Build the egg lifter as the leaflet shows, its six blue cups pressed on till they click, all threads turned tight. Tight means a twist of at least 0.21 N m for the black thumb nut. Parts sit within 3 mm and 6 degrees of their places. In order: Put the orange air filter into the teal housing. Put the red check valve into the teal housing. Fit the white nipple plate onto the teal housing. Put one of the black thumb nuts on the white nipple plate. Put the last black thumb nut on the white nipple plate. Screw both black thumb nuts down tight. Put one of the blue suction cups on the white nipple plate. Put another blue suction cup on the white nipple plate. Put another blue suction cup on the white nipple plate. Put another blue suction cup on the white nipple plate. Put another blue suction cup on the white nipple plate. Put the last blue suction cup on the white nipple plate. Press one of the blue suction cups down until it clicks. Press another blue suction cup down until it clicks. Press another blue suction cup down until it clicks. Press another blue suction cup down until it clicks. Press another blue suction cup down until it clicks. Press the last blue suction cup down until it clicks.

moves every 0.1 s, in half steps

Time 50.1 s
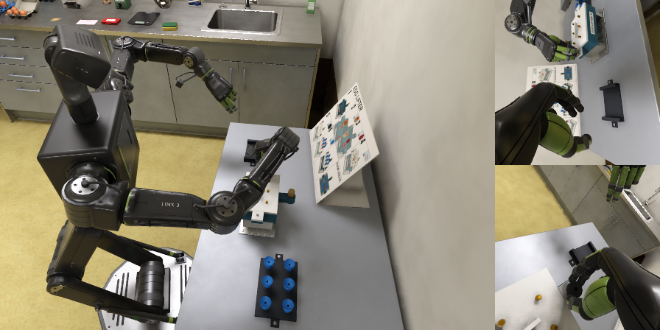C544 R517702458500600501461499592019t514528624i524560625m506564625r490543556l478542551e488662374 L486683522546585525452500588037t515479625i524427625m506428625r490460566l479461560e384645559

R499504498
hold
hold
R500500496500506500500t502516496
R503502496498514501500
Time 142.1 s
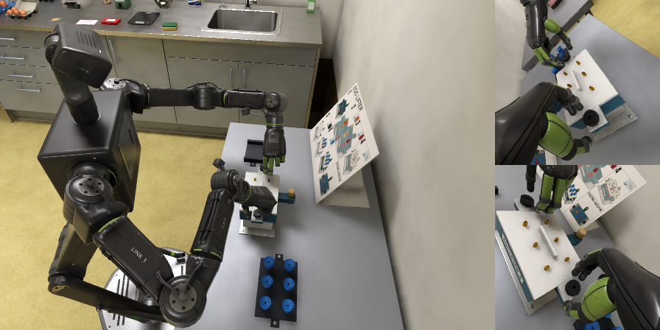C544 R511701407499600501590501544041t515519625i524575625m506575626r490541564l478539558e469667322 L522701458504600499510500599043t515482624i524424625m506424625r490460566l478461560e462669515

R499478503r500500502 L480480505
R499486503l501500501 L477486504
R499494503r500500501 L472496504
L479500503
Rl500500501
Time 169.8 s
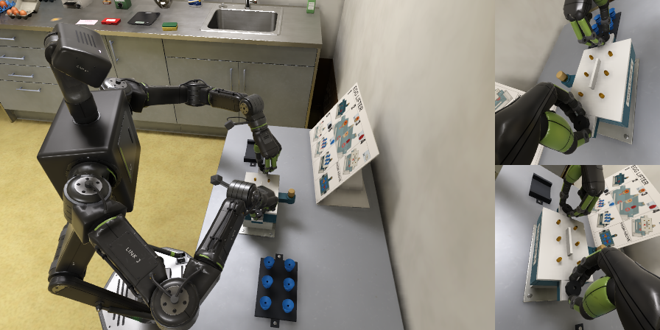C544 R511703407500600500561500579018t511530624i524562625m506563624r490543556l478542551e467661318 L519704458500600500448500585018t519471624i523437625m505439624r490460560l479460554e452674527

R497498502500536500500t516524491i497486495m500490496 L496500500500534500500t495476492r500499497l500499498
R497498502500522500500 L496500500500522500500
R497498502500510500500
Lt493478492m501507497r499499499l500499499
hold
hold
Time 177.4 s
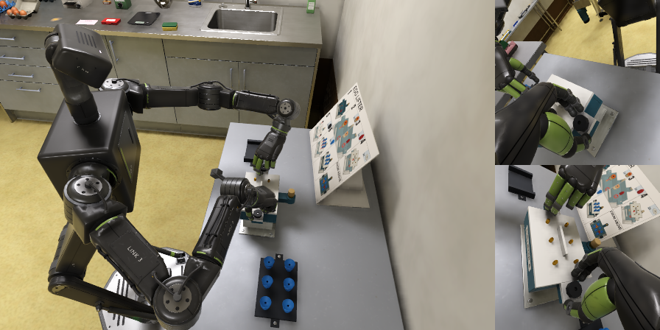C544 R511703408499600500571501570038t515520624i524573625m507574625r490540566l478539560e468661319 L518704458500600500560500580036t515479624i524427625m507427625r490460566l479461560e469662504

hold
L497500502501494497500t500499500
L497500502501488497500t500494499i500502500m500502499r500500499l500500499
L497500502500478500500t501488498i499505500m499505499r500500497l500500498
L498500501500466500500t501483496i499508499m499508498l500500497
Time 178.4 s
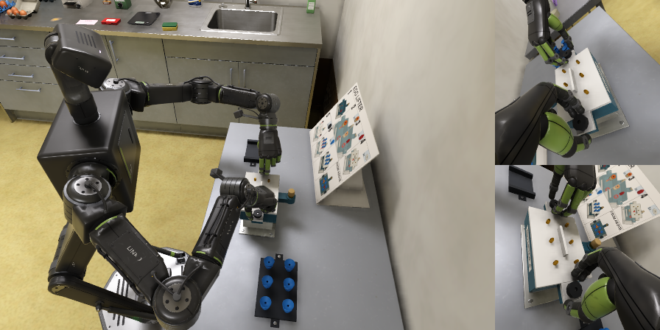C544 R511703408499600500571501570038t515520624i524573625m507574625r490540566l478539560e468662319 L518703459500600501486499599034t515479625i524430625m506429625r490460566l479461560e457668524

L497502499499406498500t500499500i500496500
L497502499497410499500t500499500e473512526
L496500497497412499500e482540501
L499500498500420500500i500498501
L500500500500432500500t500497500i500499501m500502500
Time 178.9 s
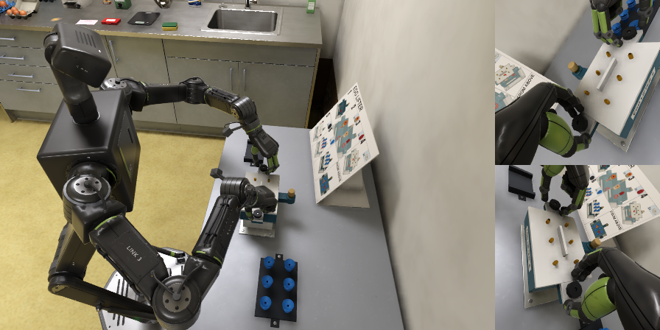C544 R511703408499600500571501570038t515520624i524573625m507574625r490540566l478539560e468661319 L518704458500600500417500556035t515478624i524427625m506429625r490460566l479461560e451672529

L498500501502452499500t500495500i500504500m500505500
L496500500502470499500i500506500m500505500
L497500502500484500500t500496500i500506500m500505500
Lt500496500i500506500m500505500
L498500501503502501500t500496500i499506500m500505500
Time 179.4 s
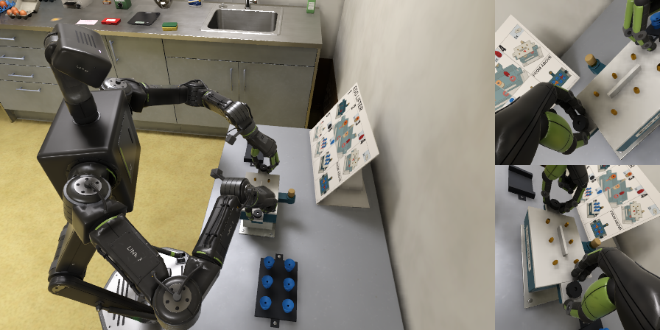C544 R511703408499600500571501570038t515520624i524573625m507574625r490540566l478539560e468661319 L518704458501600499405501533024t515472625i524432626m506435626r490460566l479461560e452674528

L497500499503508501500t500494499i499504499m500503499
L496500500500516500500t500492498i499505498m500503498r500500498l500500498
L497502502500524500500t500491497r500500497
L497500502500538500500t500488497i500505499m500506498l501500497
L498500501500552500500t499488497m500507498r500499498
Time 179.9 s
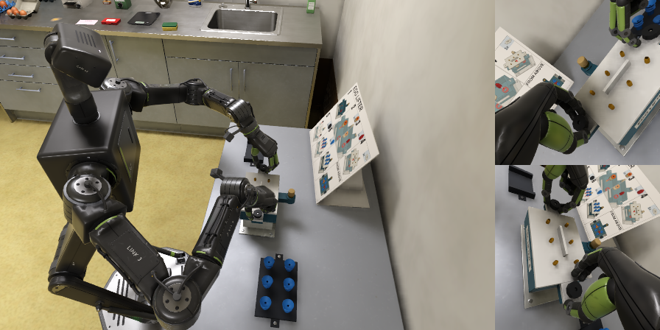C544 R511703408499600500571501570038t515520624i524573625m507574625r490540566l478539560e468661319 L518704458501600500413500550020t517471624i524435625m506436625r490460563l479461557e451673529

L498500501501562502500t498488497i499506499r500499498l500499498
L497500499501570502500t496486496r500499498
L496500497500566500500t496486496i499508498m500506498r500499498l500499498
L494502497500554500500t495485496i500510498r500499498
L491502496500538500500t494484495i500511497
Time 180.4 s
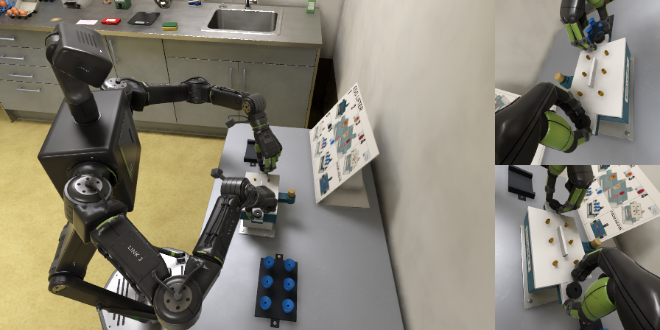C544 R511703408499600500571501570038t515520624i524573625m507574625r490540566l478539560e468661319 L519703459501600500450500586018t520470624i523434626m506440625r490459561l478459555e453671528

L491502496500526500500t492483494m500504498r500500499l500500499
L491502496501516502500t491482494i498511497m500505498r500500499
Lt490482493i498512496l500500499
Lt490481492m501506497r500499498
Lt489480492i499513496l500499499
Lt489479492m501507497
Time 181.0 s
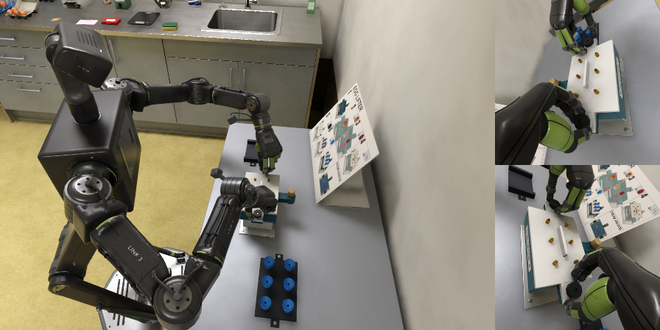C544 R511703408499600500571501570038t515520624i524573625m507574625r490540566l478539560e468661319 L519704459501600500463500593016t521469624i524434625m505440624r490458558l478459553e454671527

L491500496501506502500t489478491i498514496
L491500496501512502500t488477491r499500499l501500499
L491500496500520500500t488476490i498515496m501508496
L491500496500530500500
L491500496501546502500t487476490r500499499l500500499
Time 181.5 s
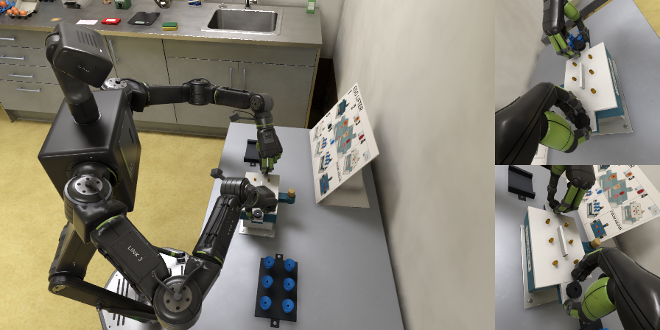C544 R511703408499600500571501570038t515520624i524573625m507574625r490540566l478539560e468661319 L519703459501600499478501598016t521468624i524434626m505440624r490458557l478459552e455671525

L491502496503564501500
L491502496503578501500
L489502497503586501500
L487502498504580503500
L485500502504566503500t508477492i497517495m500507497
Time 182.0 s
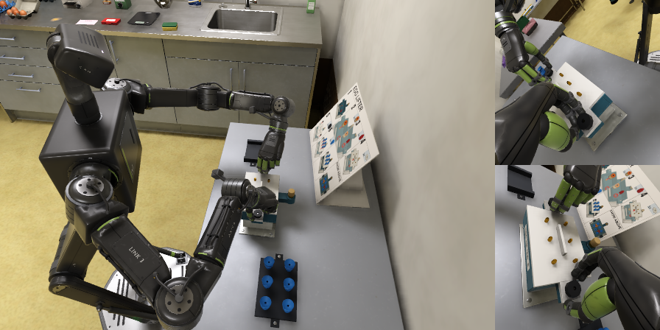C544 R512704407499600500571501570038t515520624i524573625m507574625r490540566l478539560e468661318 L520704456500600499544501590000t505454618i523438625m506447622r490457556l478459551e465666510

L484500509503548501500t512485495i498515495
L487500514503530501500i498513496m500506498
L487500514503516501500t512487496i499514496
L488500516t512486495i499515495m500507496
Lt512485495i499516495m499508496
hold
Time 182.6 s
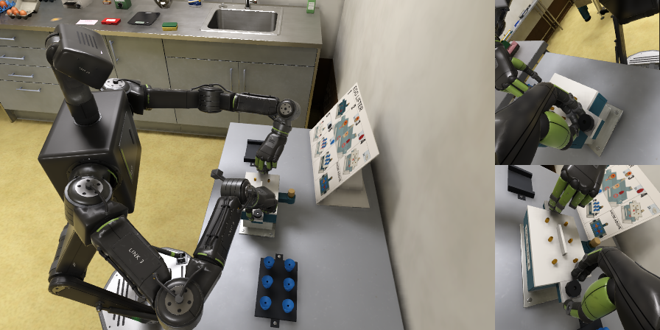C544 R511703407499600500571501570038t515520624i524573625m507574625r490540566l478539560e468661319 L519703456502600499560500580000t505456620i523438626m507446623r490457556l478459551e468664504

L495498503500500500500
hold
L493498508t511483493i498516494m499510495
Lt510485494m499512495
hold
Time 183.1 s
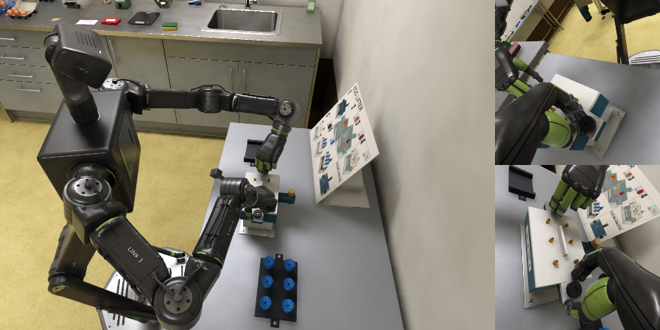C544 R511703407499600500571501570038t515520624i524573625m507574625r490540566l478539560e468661319 L519703455502600498560501580000t508451619i523443625m506443625r490457556l478459551e468664503

hold
Lm500514493
L497498504500500500500t509488494i498514495m500513493
hold
hold
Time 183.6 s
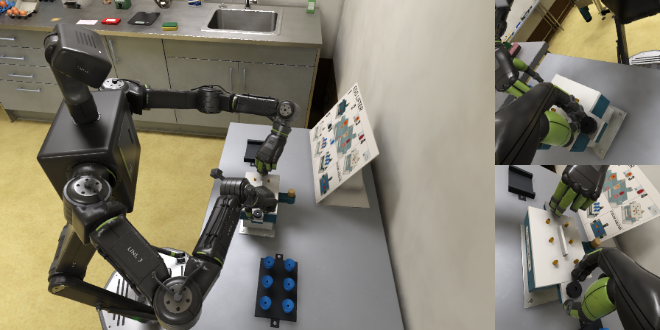C544 R511703408499600500571501570038t515520624i524573625m507574625r490540566l478539560e468661319 L519703454502600497560501580000t510451619i524445625m508443626r490457556l478459551e469664502

Lm497513494
Lt507489493m497512494
Lt506498497i498505497m499505496r500501501l500500501
Lt504518503i500492500m500491500r500502504l501502505
Lt503532505i502482500m501480501r500501506
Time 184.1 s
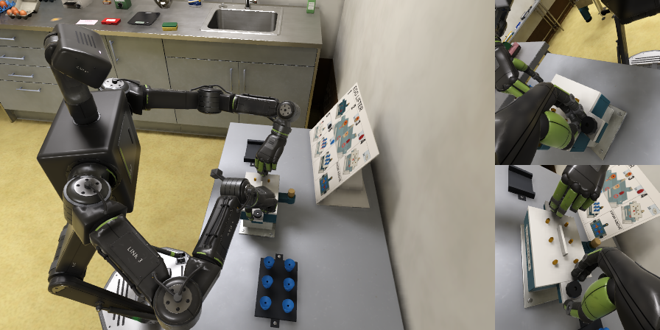C544 R511703407499600500571501570038t515520624i524573625m507574625r490540566l478539560e468661319 L519703454502600497560501580000t512452617i524442624m505439625r490459559l478460554e469664502

Lt503535506i500480501m500480502r500501505l501502506
L497500511t505536506m501488501r500500502
Lt507529504r500500502l500500503
Lt504510501i500499500r500500502
L497496502t500496500m500501499r500500502
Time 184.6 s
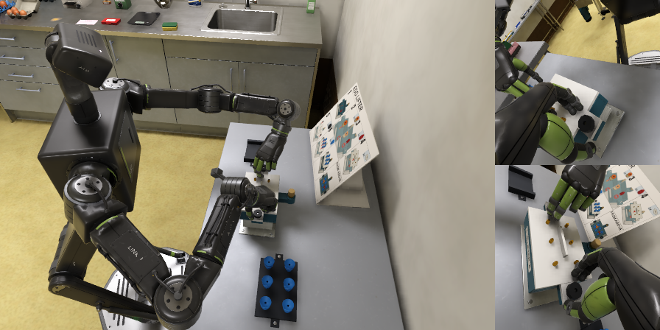C544 R511703408499600500571501570038t515520624i524573625m507574625r490540566l478539560e468661319 L519703456501600498560501580053t517492624i524424625m506423626r490459564l478461559e469664502

L493492508503500501500t498491500r500500502
L490486519505500502500t498492500r500501501
L492480518t499495501m500501500r500501501
L496478509
hold
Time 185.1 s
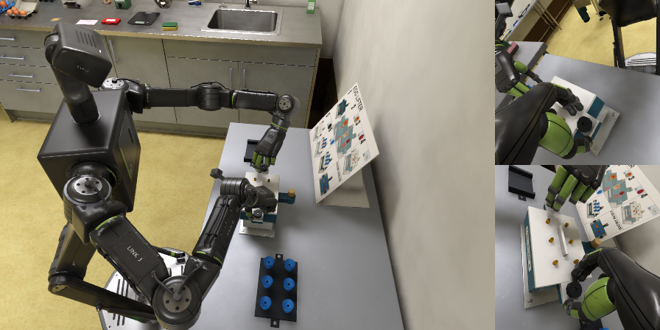C544 R511703408499600500571501570038t515520624i524573625m507574625r490540566l478539560e468661319 L518700458501600500560499580042t515482625i524424625m506425626r490460566l478461559e468662504

L497494499
hold
hold
hold
L497504502501500502500t500497499i500501500m500502499
L497512499499500503500t500488498i499505499m500506498r500500499l501500499e503496494
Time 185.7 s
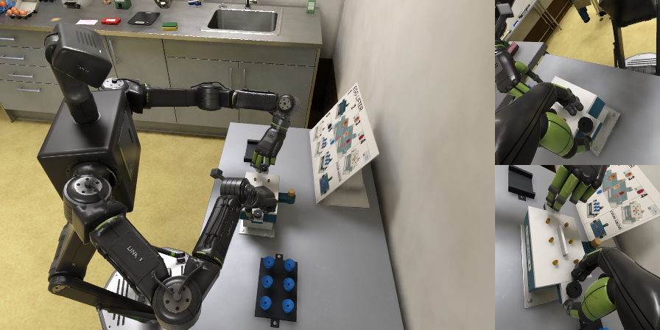C544 R511703408499600500571501570038t515520624i524573625m507574625r490540566l478539560e468661319 L518700458500600500560500580041t515481624i524425625m506425625r490460566l478461559e469662504

L497516499t500495499i500502500m500503499r500500501l501500500e502492499
L497512502t501488498i499506499m500506499r500500498l500500498
L497508504t500505501i500500501m500498501r500500501l500500501
L497508502t499506501
Lt499508501
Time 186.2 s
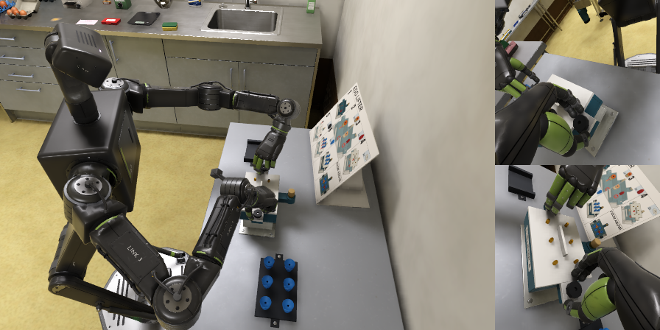C544 R511703408499600500571501570038t515520624i524573625m507574625r490540566l478539560e468661319 L518704458499600500560500580033t515476624i523428625m506428625r490460566l479461559e469662504

Lt500503501
Lt500501500i500498500
hold
Lt500498500i501500500
L497498502500496500500t500493499i500503499m500502499r500500499l500500499
L497498502500488500500t501487498i500507499m500505499r500500497l500500497
L497498502500476500500t501483496i499509498m500507498l501500497
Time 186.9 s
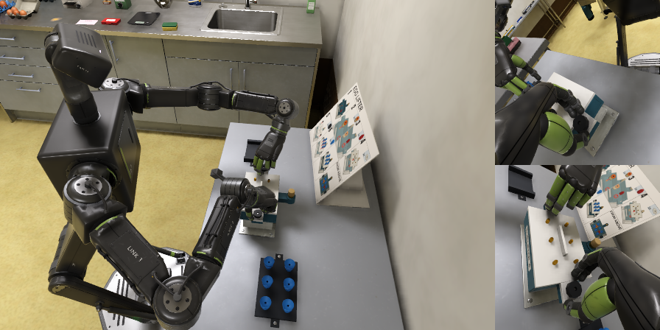C544 R511703407499600500571501570038t515520624i524573625m507574625r490540566l478539560e468661319 L518704458499600500555500584025t515472623i523433624m506431624r490460564l479461558e468663505

L497498502500464500500t500505501i500498501m500499501r500500501l500500501
L496498500499446498500t500508501i500494501l500500502
L496500500501426497500t501510501i500494501e462520567
L497500502500412500500t500504501i500496501
L497500502500408500500t500500501
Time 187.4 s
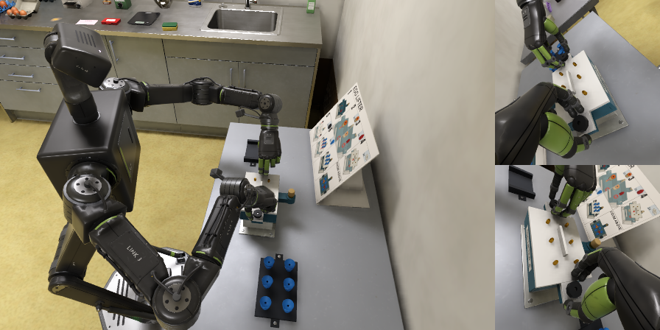C544 R511703408499600500571501570038t515520624i524573625m507574625r490540566l478539560e468661319 L518703458499600500493499600036t515480625i523429626m506429625r490460566l478461559e459667520

L498502501500418500500t500498500
L498502501499436498500t500493500i500505500m500505500
L498502501499456498500t500493500i500506500
L498502501500474500500t500494500i500507500m500505500
L498502501501488502500t500494500i500507500m500505500
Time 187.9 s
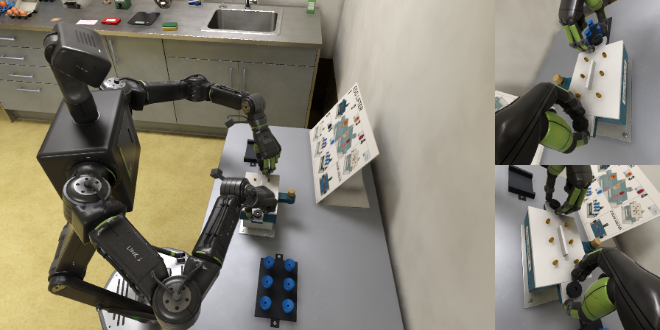C544 R511703408499600500571501570038t515520624i524573625m507574625r490540566l478539560e468661319 L518703458500600499449501586024t515472625i524434626m506434625r490460566l478461559e452669529

Lt500499500i500507500m500505500
L497502502502504499500i500508499m500501500
L497502504502510499500t501487497i499507498m500505498r500500499l500500499
L497502504501518502500t502475492i498510496m500510496r500500497l501500497
L497502504501528502500t503467487i497515494m499514494
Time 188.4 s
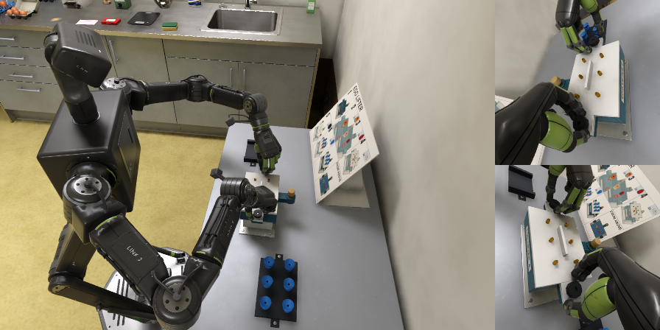C544 R511703408499600500571501570038t515520624i524573625m507574625r490540566l478539560e468661319 L518703458500600499457501590019t516470625i524437626m506436625r490460564l479461557e453669528

L497502502503542501500r500500497l501499497
L498502501503554501500i497517494m499515493r500500497
L497502502501566502500t499470488m500514494l500500498e533488461
L497502502500572500500r500500497l500500498
L497500502500564500500t494471488l500500498
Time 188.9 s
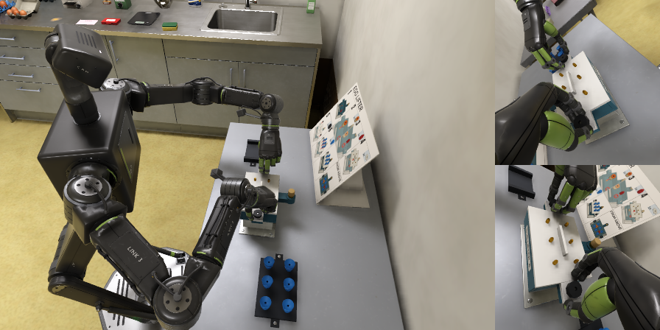C544 R511703407499600500571501570038t515520624i524573625m507574625r490540566l478539560e468662319 L519703458500600499510501599015t524468624i523436626m505439624r490460560l479460554e460667520

L494500501503552501500t491471488m501511495r500499497l500499498
L494500501503536501500t488471488i498518494m501509496l500499498
L493500504500522500500t486471488r500499498
L493500504500512500500t484471487l500499499
hold
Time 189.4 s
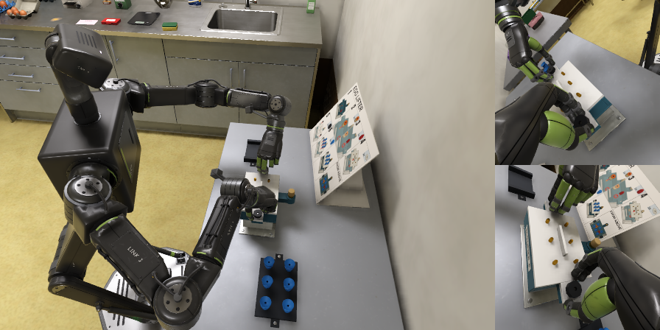C544 R511703407499600500571501570038t515520624i524573625m507574625r490540566l478539560e468661319 L519703458500600499531501595014t527467624i522436626m505440624r490459557l478459552e464665513

Lt482472487r499499499l500499499
hold
L497498502500500500500
hold
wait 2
L498498501500500500500
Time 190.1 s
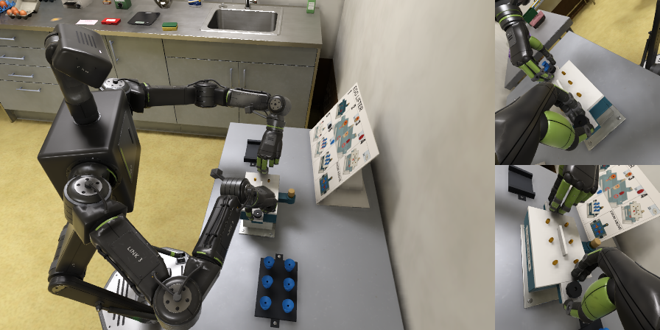C544 R511703407499600500571501570038t515520624i524573625m507574625r490540566l478539560e468661319 L518703458499600499529501596014t526467624i523436626m505440624r490458556l478458551e464666514

hold
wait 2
L497498502t485473488i499517494m501508496r500499500
L495500503502506499500t494488496i500508497m501504498
L493500504502508499500t500501500i499500500m499500500r500501500
L493500504t499502500i499498500m500498500r500501500
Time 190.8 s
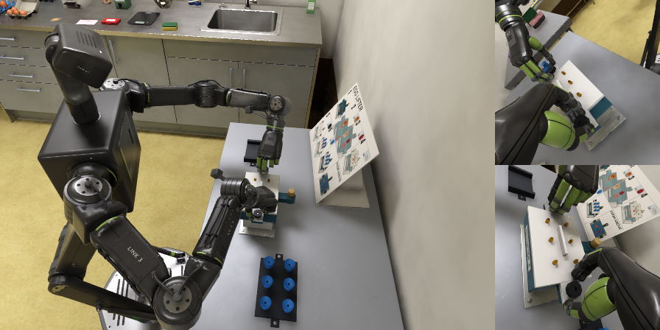C544 R511703407499600500571501570038t515520624i524573625m507574625r490540566l478539560e468661319 L519703458500600499530501595015t527468624i523436626m506440624r490457556l478458551e464665513

L493500504502502499500t498504500i499496500m500495500
L493500504502500499500t494512500i500489499m501488500r500501502l500501502
L496500505501498502500t490513500i501489499m501486500r500501503l500501503
L498500501500498500500t491507501i502490500m501490501r500501507l501502506
L499500498500498500500t494501500m501498501l501501504
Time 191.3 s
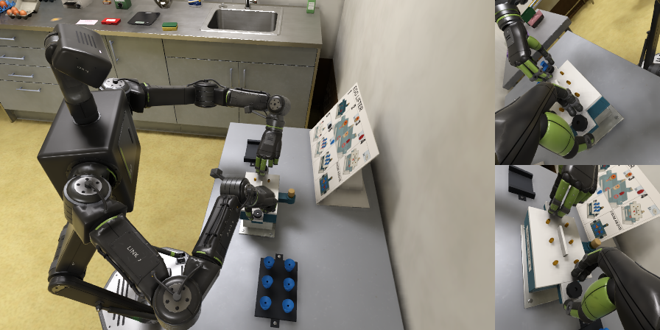C544 R511703408499600500571501570038t515520624i524573625m507574625r490540566l478539560e468661319 L518704458500600500530500595041t519481624i523424625m506425625r490460560l478459554e464666514

L498500501500496500500t497499500i502497500r500500504l500500502
Li501499500m500502500r500500502l500500502
Li500503500r500500502
Li499504500m500502500r500500502
Li499504500l500500501
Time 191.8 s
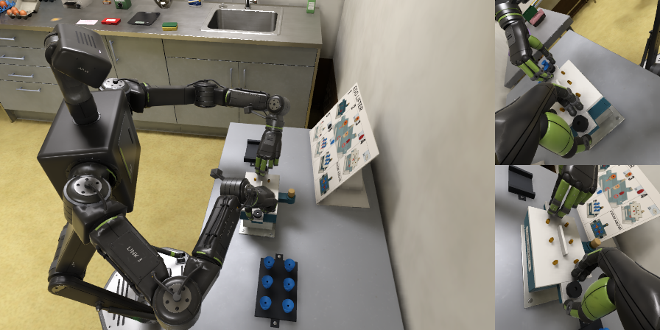C544 R511703408499600500571501570038t515520624i524573625m507574625r490540566l478539560e468662319 L518704458499600500528501596040t516480624i524424625m506426625r490460565l478460558e463666514

Li499504500
R498496501 L498498501
R498486501 L498488501l501501501
R498474501 L498474501
R497460502 L497460502i500499500
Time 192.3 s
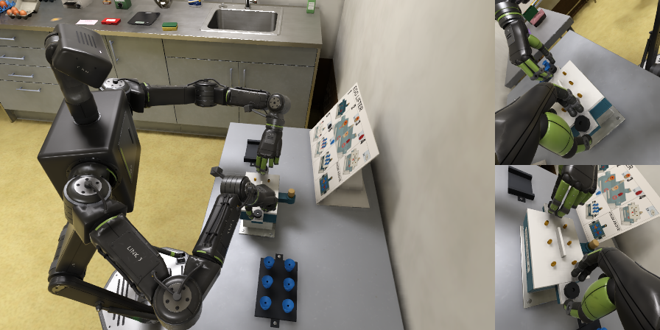C544 R511701408499600500571501570038t515520624i524573625m507574625r490540566l478539560e468660319 L518701458499600500528500596037t516480624i523428625m507427625r490460566l479461559e464665514

R497452502 L496454500m500499500
R497458502 L497458499
R497470502 L498466501
R498480501 L498480501
R498490501 L498490501
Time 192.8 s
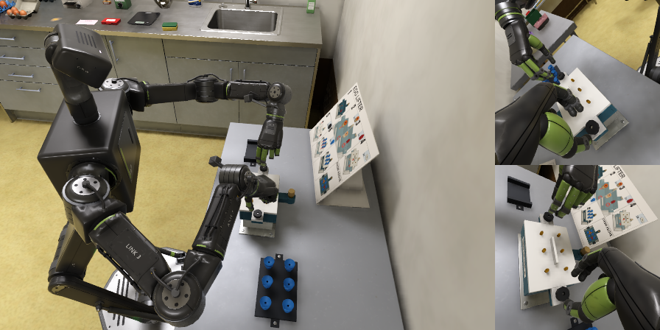C544 R511692408499600500571501570038t515520624i524573625m507574625r490540566l478539560e469657319 L518692458499600500528500596038t516480624i523427625m507426625r490460566l479461559e465661514

hold
hold
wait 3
R499498498
R498498497
hold
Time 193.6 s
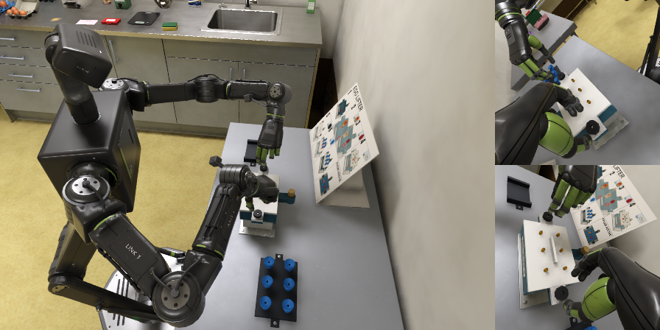C544 R511691407499600500571501570038t515520624i524573625m507574625r490540566l478539560e469657319 L518692458499600500528500596038t516480624i523427625m507426625r490460566l479461559e465660514

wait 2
Rt500499500i500502500m500499500
Rt500493501i498510502m499491496
Rt500481501i495521501m498476479
Rt500473500i493526499m499474463
Rt501476497i494521496m501483459
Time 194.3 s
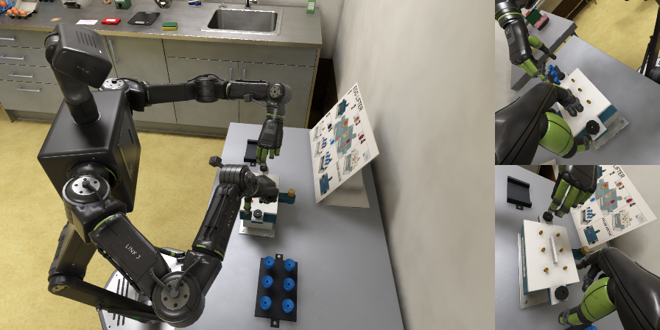C544 R511691407499600500571501570060t515497625i518599626m505546594r490540566l478539560e469657319 L518692458499600500528500596038t516480624i523427625m507426625r490460566l479461559e465660514

Ri496511497
hold
Rm500499495
hold
hold
hold
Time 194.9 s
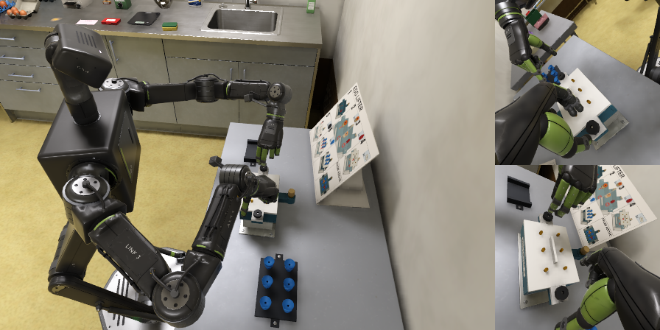C544 R511691407499600500571501570071t516488623i515606624m506543574r490540566l478539560e469657319 L518692458499600500528500596038t516480624i523427625m507426625r490460566l479461559e465660514

hold
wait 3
R503508485493506495500t499517502i500490502 L483492528501490493500
R507520464484512488500t499519502i500489502 L467486555501480486500
R508528452481516486500t500516501i500487501 L455482575501476481500e433502597
R509530447477520483500t500512500i500489500 L453478584502472478500
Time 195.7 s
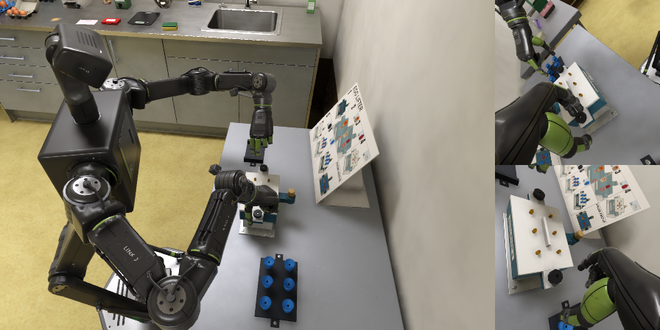C544 R514696398507599488578502563045t515507625i515591626m506543574r490540566l478539560e467657317 L512689471511599502514497599038t516480624i523427625m507426625r490460566l479461559e455661528

R512532443475520484500t500513500i500490500 L454476585502470478500
R513532442475520484500t500507500i500490500 L455476583502472478500
R514536444477520483500t500504500i500490500 L456478582503472480500
R514540447477520483500t500502500i500497500 L455478580503472480500
R510538456478518485500i500495500 L454478581502472478500
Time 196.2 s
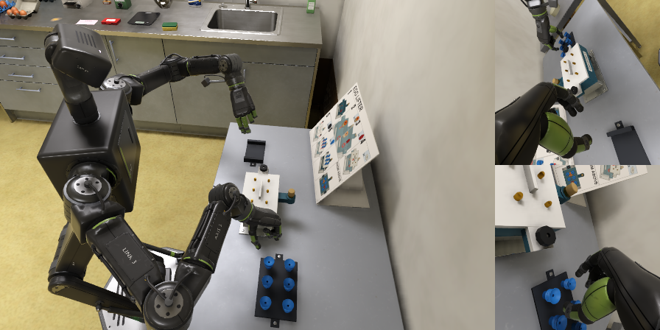C544 R518707382517592464589502546029t515517625i515579626m506543574r490540566l478539560e464660315 L500683494530595510484495599038t516480624i523427625m507426625r490460566l479461559e429660550

R507536467482514487500i500496499e505512509 L455480583502472478500
R503530480486510492500t501509499i501487498m500500498r500500498l500501498 L455484583502472478500
R501522490492508493500t500501500i500499500m500500501r499500500l501500500 L456490582503472480500
R498512497495504496500m500500501r500500501 L459498574504474482500
R499502498r500500501l500500501 L465506561502478483500
